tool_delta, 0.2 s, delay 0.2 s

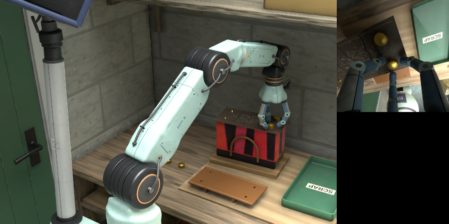R 326 781 1493, -1 100 0, 14 0 -99, 38, tips 0 -27 146, 23 13 146, -23 14 147. Base. Camera 990, -2 44 90, 100 5 0

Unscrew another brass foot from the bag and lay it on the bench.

R500500506501501585501t500500500i500500500m500500499 B500500500
